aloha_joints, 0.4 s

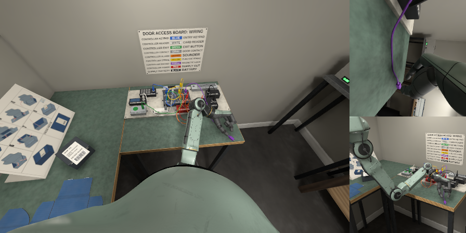R joints -2 20 94 -62 -99 0, 567 -196 892, -51 -62 -59, 78 -62 -2, 12, tips 20 35 149, 21 78 150, 8 53 89, -13 48 80. Torso joints 596. Base. Head 14 53. Camera 102 17 1568, 58 14 -80, 23 -97 0
[-0.027, 0.350, 1.644, -1.085, -1.735, 0.002, 0.10, 0.020, 0.035, 0.149, 0.021, 0.078, 0.150, 0.008, 0.053, 0.089, -0.013, 0.048, 0.080, 0.596, 0.000, 0.000, 0.000, 0.236, 0.926]

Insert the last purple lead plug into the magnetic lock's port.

[-0.001, 0.311, 1.639, -1.087, -1.703, 0.019, 0.06, 0.020, 0.040, 0.147, 0.021, 0.073, 0.149, 0.008, 0.053, 0.089, -0.013, 0.048, 0.078, 0.596, 0.000, 0.000, -0.001, 0.234, 0.926]
